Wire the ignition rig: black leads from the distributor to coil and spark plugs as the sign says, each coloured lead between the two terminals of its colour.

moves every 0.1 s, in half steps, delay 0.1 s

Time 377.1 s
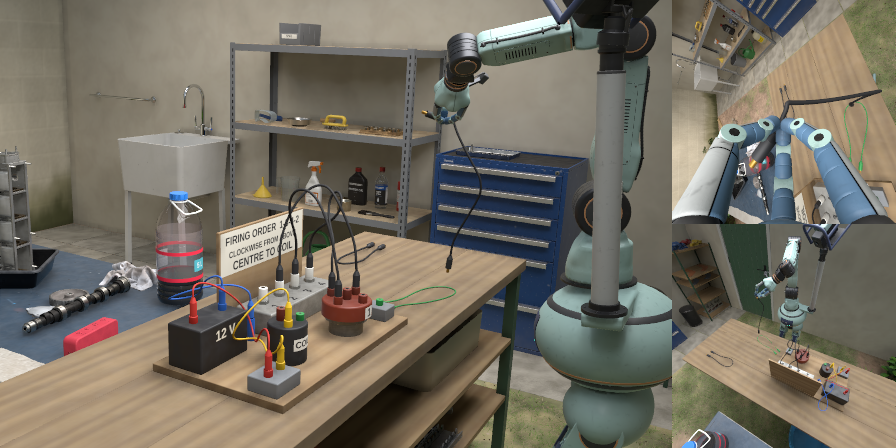C514 R572543719497563577505578437000t500486648i505502649m495502649e656491652

R485494439517456478500t500522487i472485477m529484477
R484494442518458480500t500523487i471484477m529484476
R485494444520458479500t500526484i467482471m533482471
R484496442522456479500i468483472
R483496440522458481500i467482471
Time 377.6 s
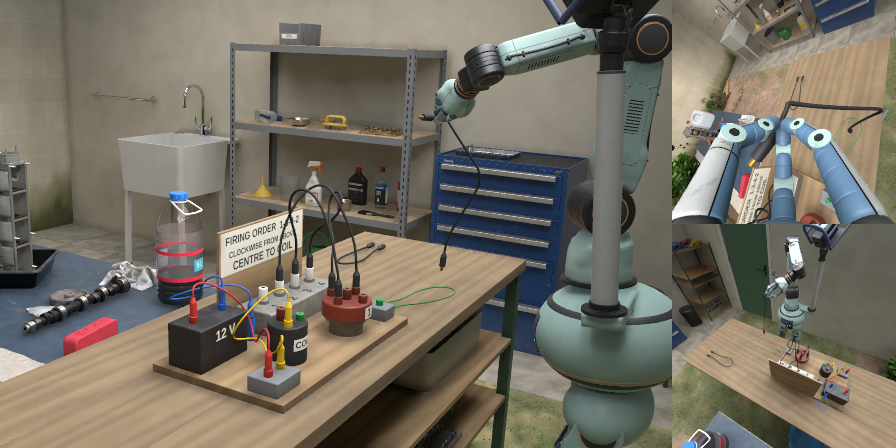C514 R567541703475551583543582462000t500486648i504502649m495502649e666492655

R481498441522458481500t500530481i464480466m536480465
R479498441525458482500t500529482i465481467m536480466
R479498440528460483500t500529481i464480466m536480465
R480500437530460482500t500524485i469483474m531483473
R477500436530460482500
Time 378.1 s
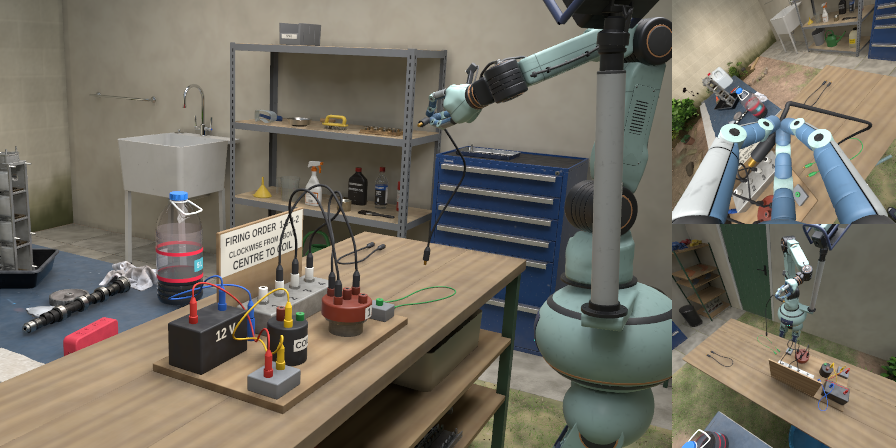C514 R561540686452537579564576503000t500486648i504501649m495502649e670493662

R475500437530462484500t500528483i466481469m535481468
R475502435532464483500t500531479i463479463m538479462
R472504434535464484500t500531480i463480464m538479463
R471504430535464486500t500531479i463480463m538479462
R470504428537466486500t500534476i460478457m541478456
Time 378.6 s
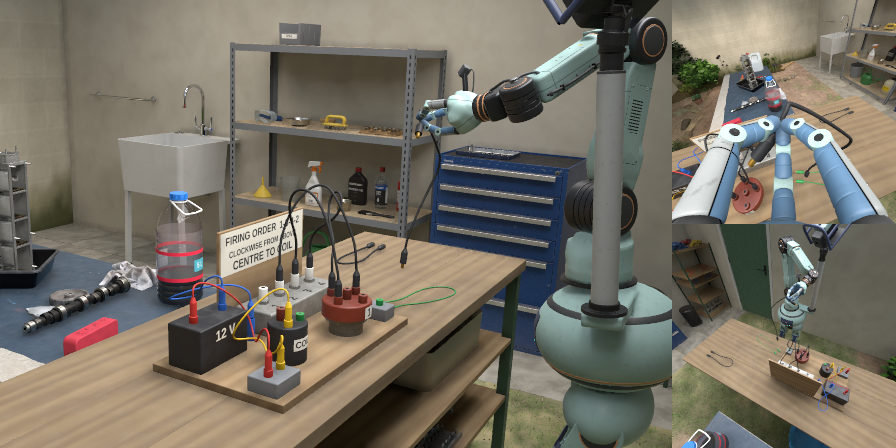C514 R553540667430524568566557548000t500486648i504501648m495502649e666493666

R467506427537468486500t500537472i458477451m543476450
R464508424538470487500t500538471i457476448m544476447
R460508419541470489500
R457510412543470490500
R456510408542470492500
